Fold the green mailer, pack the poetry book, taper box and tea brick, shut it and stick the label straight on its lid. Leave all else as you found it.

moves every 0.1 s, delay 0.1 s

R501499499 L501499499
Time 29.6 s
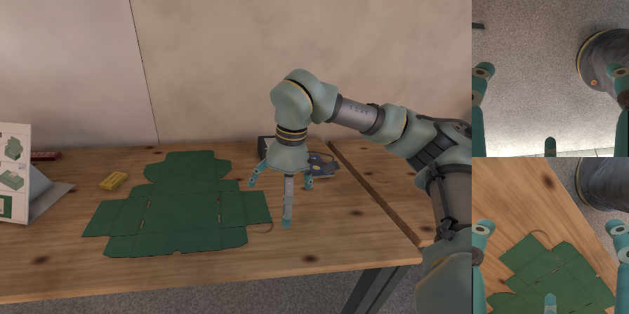C533 R527590349500600500411500454142t500418647i571541647m429541647e593551334 L373592266500600500589500546142t500582647i571459647m429459647e359548199 E473533

B502501495
B507503482
B515506464
B522509448
B527511436
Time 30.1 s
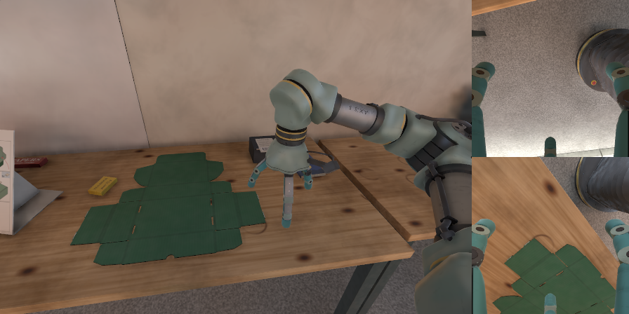C533 R526590350500600500411500454142t500418647i571541647m429541647e591551336 L373592267500600500589500546142t500582647i571459647m429459647e360548197 E473533

B529511429
B530511427
B528510432
B524509442
B518507456
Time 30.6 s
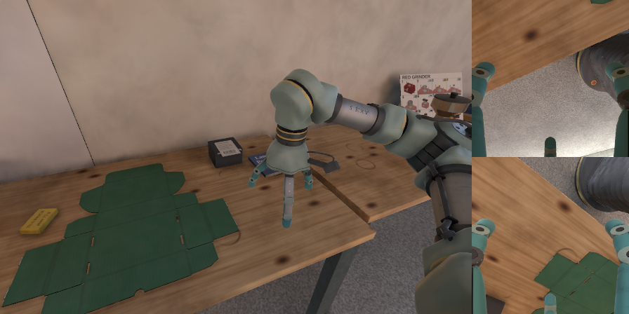C533 R527590349500600500411500454142t500418647i571541647m429541647e592551334 L373592266500600500589500546142t500582647i571459647m429459647e361548195 E473533

B511505474
hold
hold
R501498498
hold
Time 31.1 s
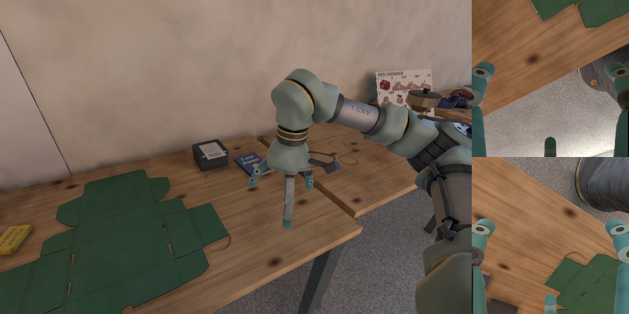C533 R527590349500600500411500454142t500418647i571541647m429541647e593551334 L374592266500600500589500546142t500582647i571459647m429459647e359548199 E473533

hold
hold
hold
hold
hold
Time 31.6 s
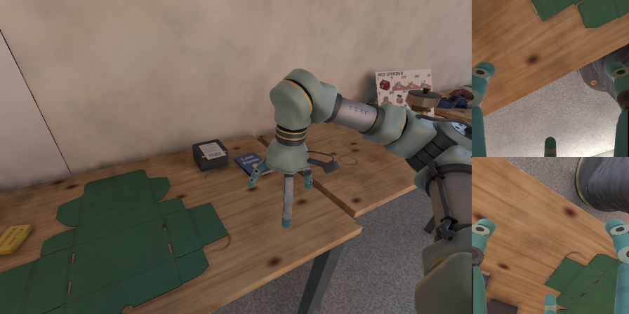C533 R527590349500600500411500454142t500418647i571541647m429541647e593551334 L373592266500600500589500546142t500582647i571459647m429459647e359548199 E473533

hold
hold
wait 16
E507503
E530513
E562526
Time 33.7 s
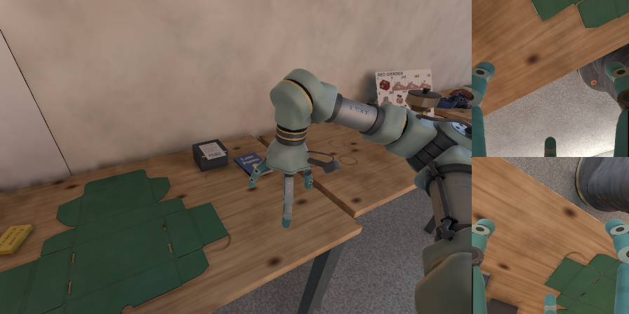C533 R527590349500600500411500454142t500418647i571541647m429541647e593551334 L373592267500600500589500545142t500582647i571459647m429459647e359548199 E473533

E591538
E602543
E590538
E560525
hold
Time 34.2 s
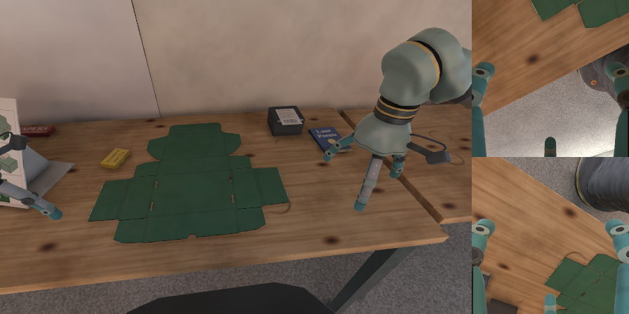C542 R571587331500600500400500492142t500418647i571541647m429541647e626547292 L398588313500600500600500508142t500582647i571459647m429459647e359544257 E496542

hold
hold
hold
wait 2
R493500501501492500500t500505500i496498500m504498500 L508501501500495499500t500495500i495503500m505503500
R487502502502484501500t500512500i490494500m510494500 L516502504499490499500t500488500i489506500m511506500
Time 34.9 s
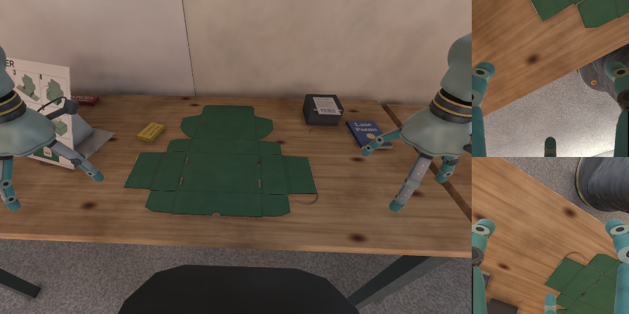C545 R582586324500600500400500502142t500418647i571541647m429541647e633546278 L408587324500600500600500497142t500582647i571459647m429459647e363543272 E502545

R481503504502478501500t500511500i490494500m510494500 L522504506499485498500t500488500i490506500m510506500
R480503504502476502500t500509499i491495499m509495499 L523504507499484498500t500491500i491505500m509505500
R480503504503476502500t500506500i491495500m509495500 L523504506499484498500t500494500i497502500m503502500
R480503503503476502500t500505500i490494500m510494500 L523504505499484498500t500497500i500500499m500500499
R480503503503477501500t500506500i490494500m510494500 L523504505499484498500t500500501i491505501m509505501
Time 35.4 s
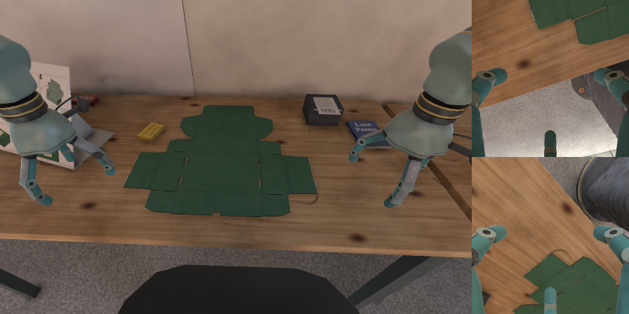C545 R575587325498600502404499474116t500433647i557533647m443533647e630546282 L416589327503600499599498516118t500567647i558467647m442467647e366545278 E502545

R481502503503477501500t500507500i490494500m510494500 L523504506499484497500t500502500i498501500m502501500
R481503504503476501500t500508500i490494500m510494500 L523504506499485497500t500497500i494504501m506503501
R481503504503476502500t500508500i490494499m510494499 L523504506499485497500t500485500i484509500m516509500
R480503504502476502500t500508500i490494494m510494494 L523504506499485498500t500498500i498501500m502501500
R480503503502477502500t500508500i490494490m510494490 L523504506499484498500t500503499i507496499m493496499
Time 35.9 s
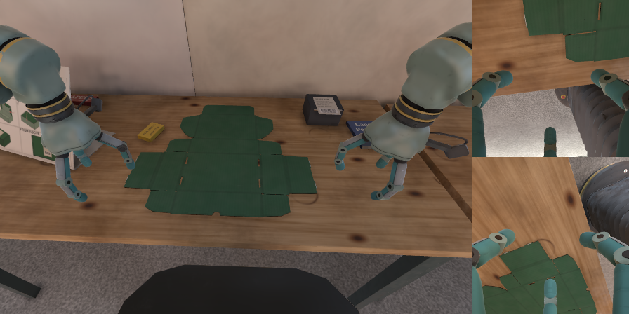C545 R567589327495600506419499441085t500444647i541524647m459524647e627547287 L426591330507600498592495539101t500561647i549472648m451471648e370547286 E502545

R480502504502477501500t500509500i490494488m510494488 L523504506499484498500t500507499m489494499
R481503504503477501500t500511494i496498494m504498494 L522504506499484498500
R481502504503476502500t500512491i497498496m503498496 L522504505499485498500
R481502503503476502500t500511488 L523504505499485498500
R480502503503476502500t500509494i497498498m503498498 L523504505499485498500
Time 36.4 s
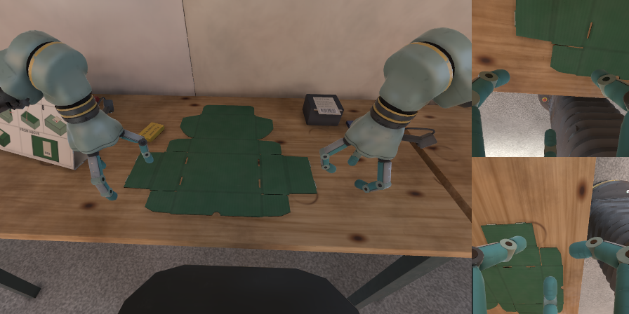C545 R558590329491599506444500417054t500460641i529516635m471516635e623548291 L436594333510599498580493560113t500565647i556468647m444468647e375550293 E502545

R480503504503477501500t500508500i490495495m510495495 L523505506499484498500
R480503504503477502500t500499501i500500499m500500499 L523508506499484497500
R481503504503477502500t500500497i502501500m498501500 L522511506499484497500
R481503504502477502500t500499497i505503502m495503502 L521516505499486498500
R481503504502477501500t500500498 L519520505499487498500
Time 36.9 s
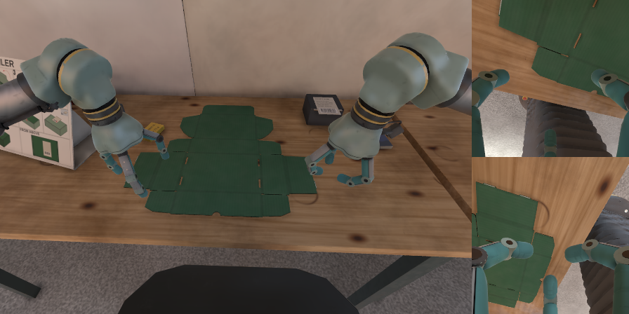C545 R549592331486599506477503403044t500468636i525514632m475514632e619548296 L446597336514599499563492577113t500565647i556468647m444468647e381555299 E502545

R480503504503476501500t500500499 L515525503499491499500
R480504504503476502500t500500499 L509527502500493499500
R480505504503476502500 L504527500
R481508504503477502500 L502527499
R481512504503477501500 L501527499
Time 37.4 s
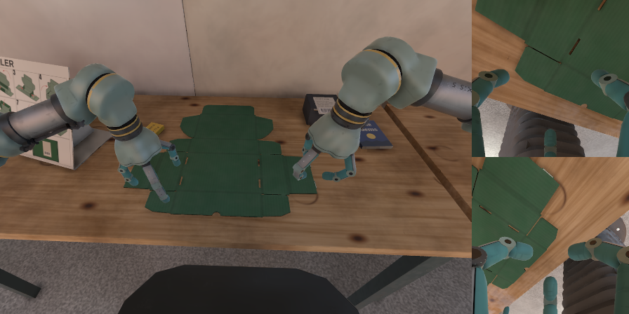C545 R540594333482598504512506401047t500469633i527516633m473516633e613549301 L452608338515599500552492585113t500565647i556468647m444468647e384563301 E502545

R481518504503477501500 L500526499
R483527503502480501500 L500518499
R486534502502484501500
R492540501501490501500
R497541500
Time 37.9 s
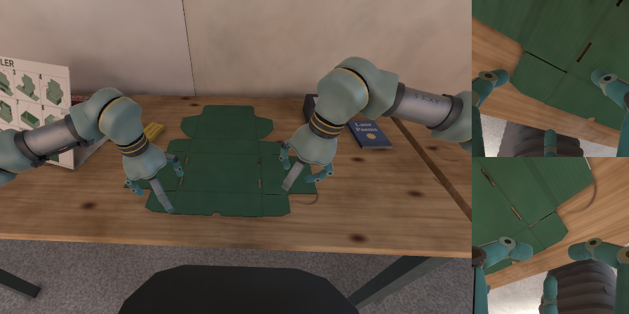C545 R533604335480598501543509410047t500469633i527516633m473516633e608553305 L452618338516599500552492585113t500565647i556468647m444468647e384568300 E502545

R500542499
R501539499
R500527499
R500513499
hold
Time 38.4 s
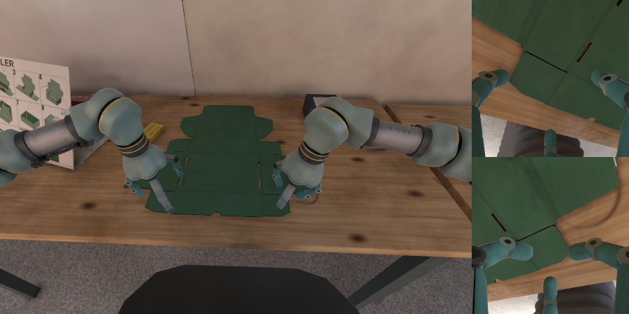C545 R532621336479598500547510412047t500469633i527516633m473516633e607564305 L452617338516599500552492585113t500565647i556468647m444468647e384569300 E502545

hold
hold
L500499499
hold
R501497499 L500498498
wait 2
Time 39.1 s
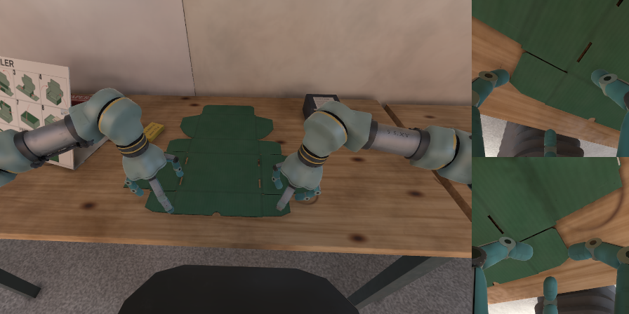C545 R532622336479598501547510412047t500469633i527516633m473516633e607564304 L452617337516599500552492585113t500565647i556468647m444468647e384568300 E502545

hold
hold
R500510498 L500509500
R499520497 L500519501499501500500
R499524497 L501523500
R498519499 L502518500
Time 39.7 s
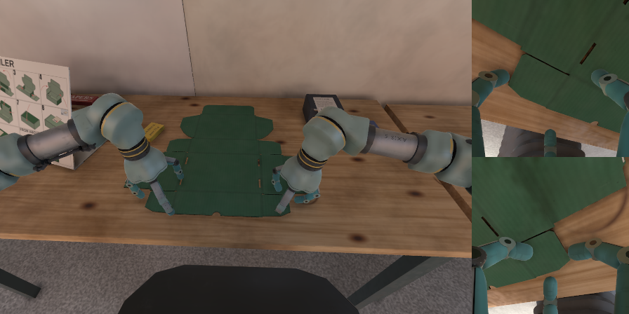C545 R532626335479598501547510412047t500468633i527516633m473516633e607566304 L452621338516599499552492585113t500565647i556468647m444468647e384570299 E502545

R494510500 L507510499
R490504499 L512504498
R495502496 L516503495
R504502493 L518503493i495503501
R514502490 L519502490i492504502
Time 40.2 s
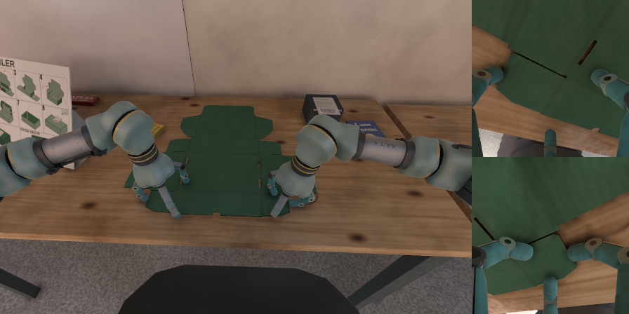C545 R529629335480598501547511412046t500468633i527515631m473516633e605569306 L455625338514599499552493585118t500565647i563464645m444468647e387572302 E502545

R518501488i502502502 L520502488500500498500i489505503
R518501488i503503503 L520501488i486506504
R518501489 L519501488i485507504
R518501489i503504504 L519501489i483507504
R518501489i504504504 L520502488i483508503
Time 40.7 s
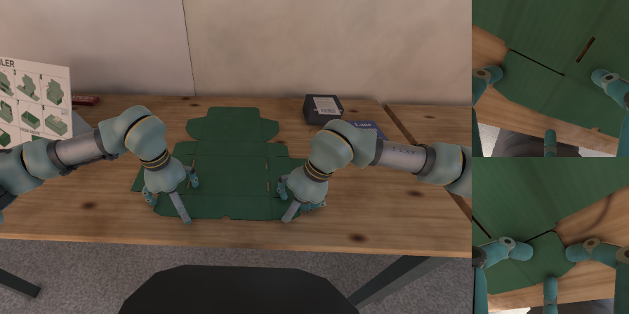C545 R536629332479598501547511412046t500468633i526514631m473516633e611569301 L463624334514599500552493585118t500565647i563465645m444468647e391573304 E502545

R518501488i504505504 L520502488i482508503
R517501489 L518502489i482508502
R517500492i505505504 L509501492i483507502
R515497495i505505504 L500498496i483507502
R507485497500503500500i505505504 L497485501
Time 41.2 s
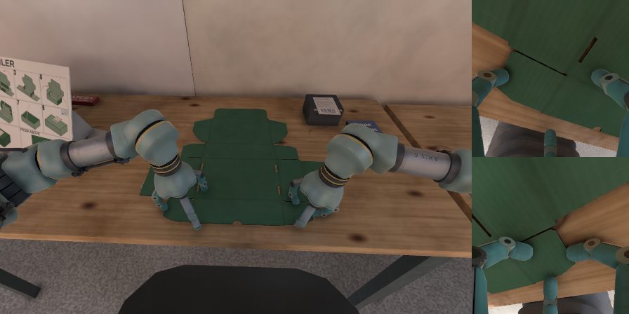C545 R543629328480598501547511412046t500468633i526515632m473516633e618568296 L468624330513599500552493585112t500565647i555469646m444468647e395575307 E502545

R498473497500506500500i505505503 L501472508500500499500i490504501
R486473497499512500500i503502501 L511472526500500501500i498500500e519483517
R478483496499517500500i498498498 L519483542500500504500i509496499e537485526
R473495496498521499500i497496497 L525496555500500505500i512495499
R471500497499523499500 L527499560500500506500i510496499
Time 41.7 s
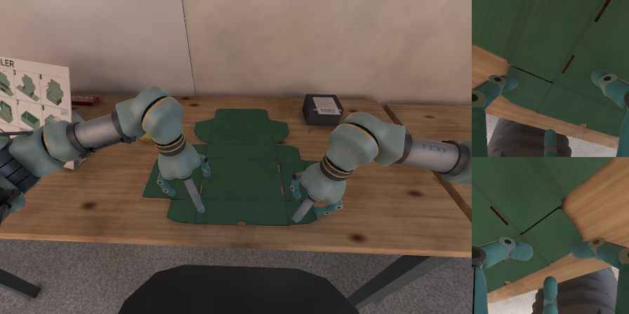C545 R540621327480598503533510406049t500469633i529518634m473516633e617565297 L472617340512599499553494585107t500565647i548471648m444468647e399570311 E502545

R471500497499523499500 L527499560501500506500i506498499
R471500496499523499500 L526499559501500506500
R471500495499523499500 L526499558502500506500
R471501495499523499500 L524499555502500506500
R471501496499523499500 L517498539
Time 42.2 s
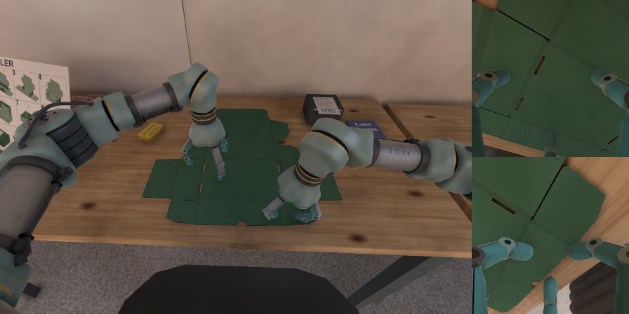C545 R528622325484598507499507400047t500469633i528516633m473516633e607568304 L483617366503600499553499585113t500565647i556468646m444468647e423562322 E502545

R471500496499523499500
R471500496499523499500 L501499504501500501500
R470500496499523498500 L499499499
R470500496499523498500
R471500496498523499500
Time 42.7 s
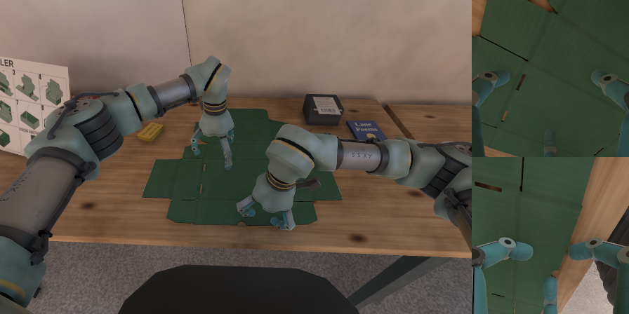C545 R515623324489599511465506406047t500469633i528516633m473516633e593571311 L486617374500600500553500585113t500565647i556468646m444468647e435559325 E502545

R471500496499523499500
R472501496499523499500
R471500496499523499500e464502510
R471501496499523499500e465496510
R471500497499523499500e465491510
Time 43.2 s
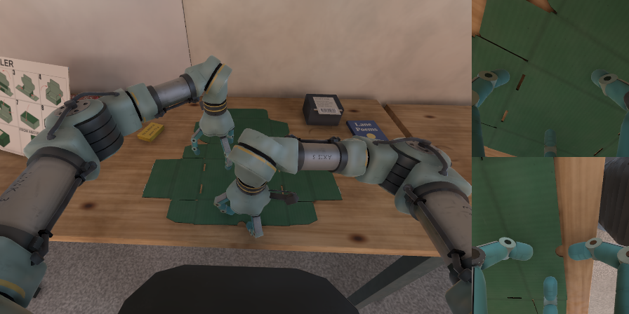C545 R503623323494599511435505424047t500469633i528516633m473516633e577574317 L486617374500600500553500585113t500565647i556468646m444468647e435559324 E502545

R471501497499523499500e465492508
R472500497499523499500e466491507
R473500496499522499500e467493505
R481499497499515499500e477496503
R490499498500508500500e488499501
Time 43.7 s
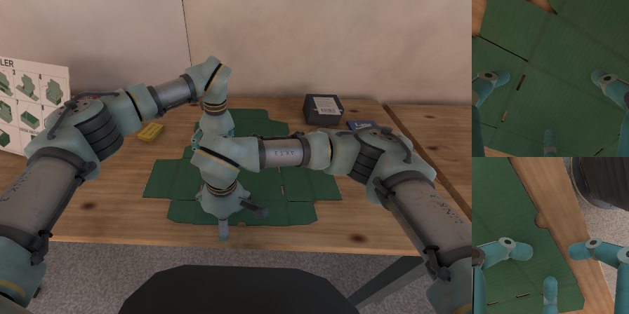C545 R491624322500599511414506450047t500469633i528516633m473516633e562570320 L486617374500600500553500585113t500565647i556468646m444468647e435559324 E502545

Re499500500
hold
hold
R503503501500498500500 L500513502500498500500
R505508503500497500500 L499527504500497500500
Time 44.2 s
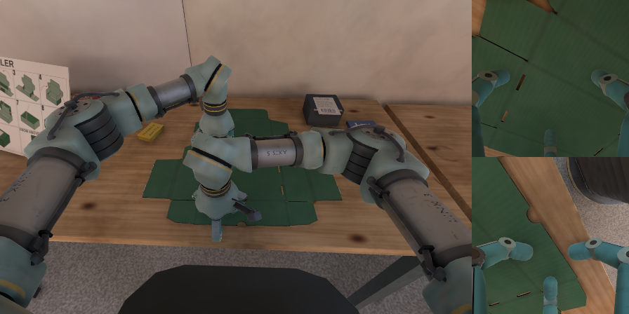C545 R490624322500599511412506453047t500469633i528516633m473516633e559569321 L486617374500600500553500585113t500565647i556468646m444468647e435559324 E502545

R505512504 L500533504
R504512503 L500526502
R501511501 L500518498
R500510500 L499517496
R500507500 L499518496
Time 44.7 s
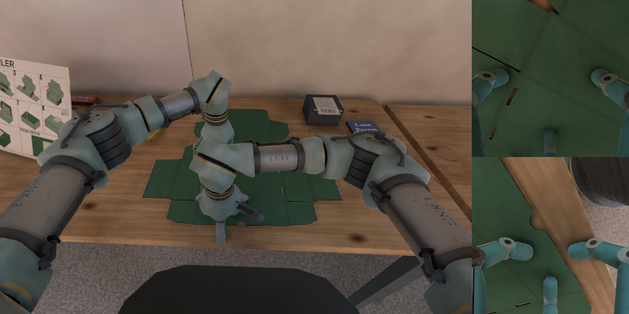C545 R491629323500599511413506451047t500469633i528516633m473516633e561572321 L486626376500600500551500586114t500565647i557468646m444467646e437565325 E502545

Li499500501
Ri500501501
Lt500499500i498499502
hold
Ri500501502 Lm499501502
R500501503 Lt500499501
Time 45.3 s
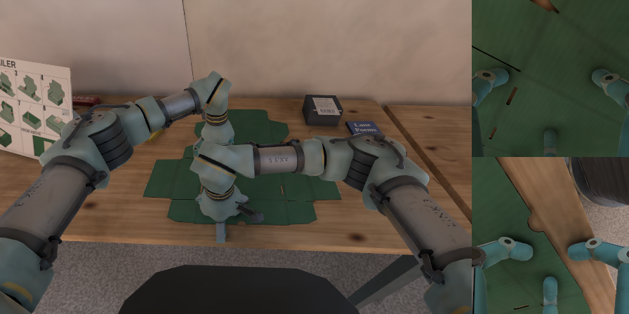C545 R491630324500599511413505451047t500468633i527515631m472516632e561573321 L486626376500600500551500586114t500565646i557468646m445467646e438565326 E502545

R500500506 Li498500502
R500500509500500500500 Li497499502
R500501510i500501502 L499518496
R500501510
R501501509i500500502 Lt500499500m498501502
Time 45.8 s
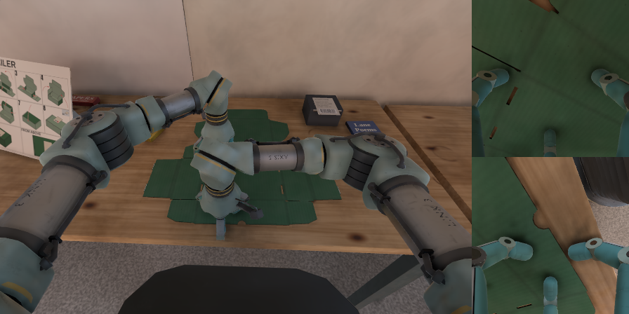C545 R491630326500599510413505451048t500468633i527516632m472516633e561573321 L486626376500600500551500586114t500565647i557468646m445467646e438565326 E502545

hold
Lt500498500
Ri499499502
Li497499502
R500502502
R500502503
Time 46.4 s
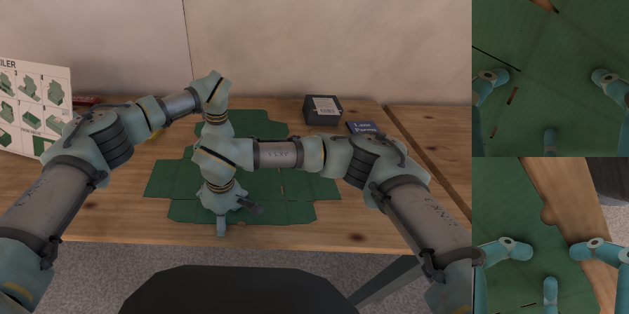C545 R491630328500600510413505451048t500469633i528517633m472516633e561572321 L486626376500600499551501586113t500565647i557468647m445468647e439565326 E502545

R500502504i498498502 Li496499501m497501500
R500502506502500500500i498498501
R500500505509500500500e500492502 Lm497500500
R500498504517500499500i497497501e499483504
R501496501522500499500i495496501e495475505 Lm497500501
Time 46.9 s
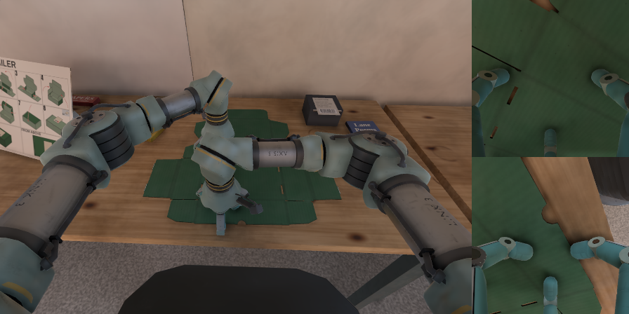C545 R491629329500599512413506451050t500469633i531518633m472516633e561572322 L486626377500600499551501586113t500565646i557468647m445468647e439565326 E502545

R501494500524500500500e492471505
R500492500523500500500i493495500e487471504
R501491501520500500500e485470503 Lt500498501i495499501
R500487503515500500500i492494499e487473502 Lm496500501
R501483505511500500500i491494497e491476501
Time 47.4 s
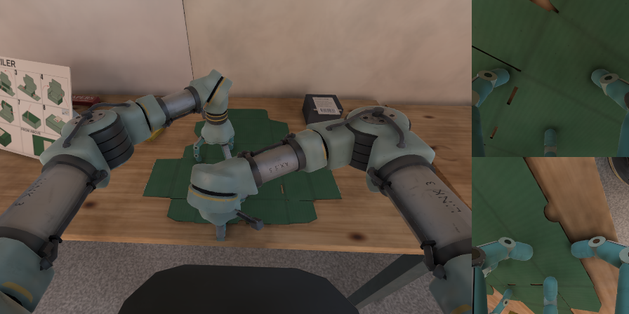C545 R491626328500591541413521455050t500469633i531518635m472516633e557560324 L486626377500600499551501586113t500565647i557468647m445468647e439565326 E502545

R501480510i489493496e498480501
R501478514i488492494
R501478517i486491494 Lt500498500
R500479516i483489493 Lm496499501
R500486506i481488492
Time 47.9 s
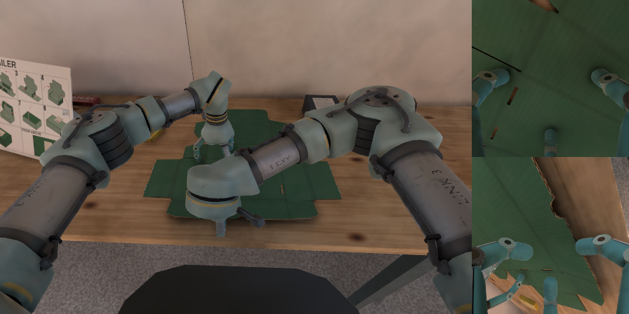C545 R491619330500587548414525456054t500469633i536521636m472516633e556552324 L486626377500600499551500586113t500565647i556468646m444468647e439565326 E502545

R500495495i480488491
R501511485i483490493 Li495498502m496498500
R500523479i502502502 Li495499502
R500529484i509506505
R500526494 Li495500502
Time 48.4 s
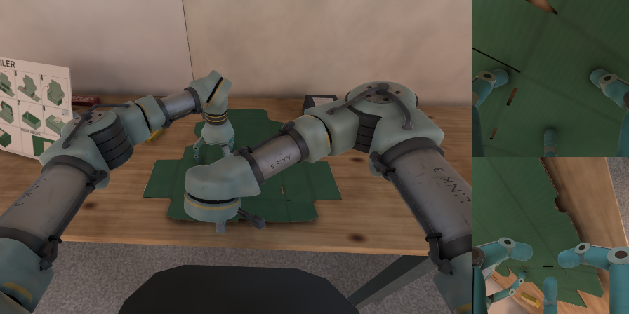C545 R491619327500587550413525457040t500468633i517509628m472516633e554551323 L486626376500600499551501586113t500564647i556467646m444467647e438565325 E502545

R500516506i506504502
R500505513 Lt500499500
R501492515 Li495500501
R501482515 Li495501501
R501474519i498499500 Lt500499500
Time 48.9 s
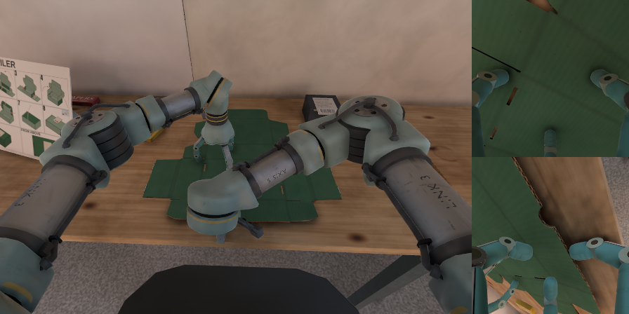C545 R491625328500587550413525457049t500468633i529517633m472516633e554556323 L486626376499600499551501586113t500564647i556467647m444468646e439565325 E502545

R502471524 Lm497499501
R509474529500500501500i496497499
R516478531500500502500i494496498 Lt500499501
R526485529499499504500
R533489525498499506500i493494497 Li495500502
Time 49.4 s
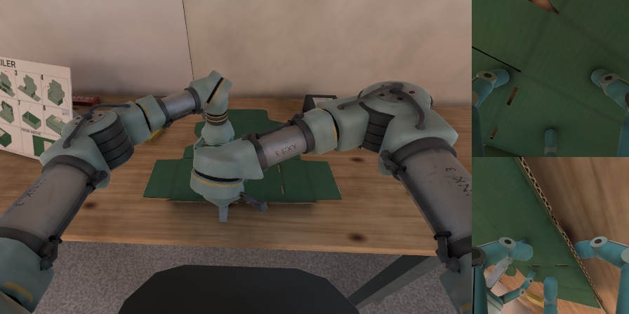C545 R493615338500587550413524457051t500469633i531520634m472516633e561550323 L486626376500600499551501586113t500565646i556468646m444468647e439565326 E502545

R538494522497498508500i492492497
R540498521496498508500i492492497 Lt500499500
R539501522495498508500i493492497
R539504523494498507500i494493497e549511482
R537507524492498506500e543511482
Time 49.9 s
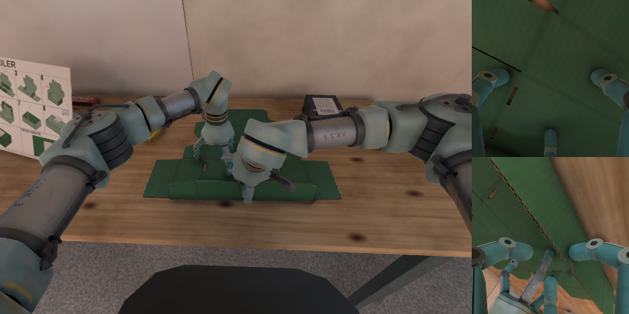C545 R507612347490589545412513454047t500468633i527517633m472516633e583553319 L486626376500600499551501586113t500564647i556468647m444468647e438565326 E502545

R535510524490498505500
R531512524489498503500i498496499 Li494501502m496499500
R526513521490499502500i499496499
R517509515i499497500
R509505508497500501500i500497500
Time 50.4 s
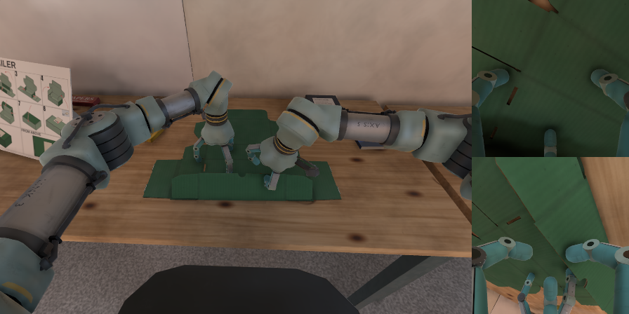C545 R521617356483593532413501451045t500468633i525514631m472516633e597558313 L486627376500600500551501586113t500564647i556468647m444468646e438565326 E502545

hold
Ri501494500 Lm497498501
Lt500499500
R503501501501500499500i501493501
R510496492507501496500i502493501
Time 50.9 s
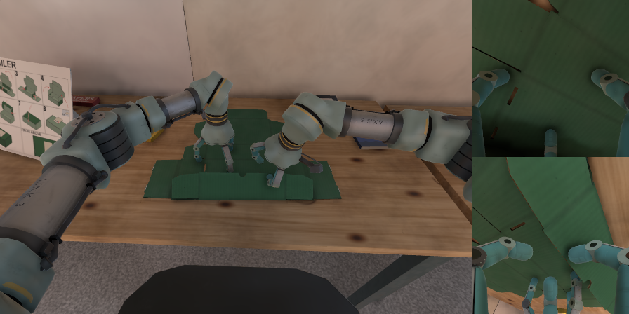C545 R523617358481594529413498451047t500468633i525517631m472516633e598558312 L486627376499600499551501586113t500565647i556468647m444468646e439565326 E502545

R517490483513502492500 Li494500501
R519487473516503488500
R515487468516503486500i501498501 Li494501501
R512493464513503488500i501499501
R513500464509502492500i501499501 Lm497498501
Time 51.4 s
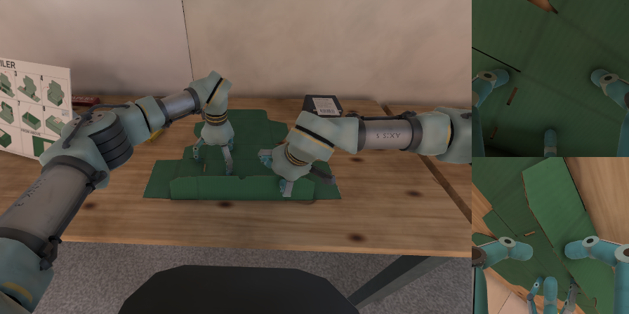C545 R530613349495589546413519455046t500468633i528511632m472516633e601553310 L486627376500600499551501586113t500564646i556467646m444468646e438565325 E502545

R520505475505500496500i501500501
R528507489503498499500i500502501
R533506503502496500500i500502500e533504476
R533505510501495500500i500503499 Lt500500501
R527503516500493500500i499503499 Li494502502
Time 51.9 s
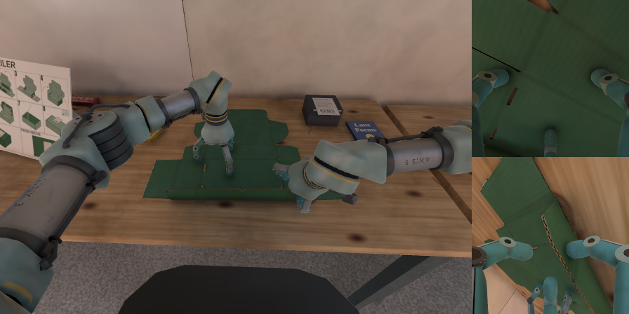C545 R540615342498585553414526455047t500468633i529513633m472516633e608551306 L486626376500600499551501586113t500564646i556467646m444468647e438565325 E502545

R520501521500490500500i498503499
R509500524500486500500
R499499525500482500500
R490499523500479500500
R485498519500478500500
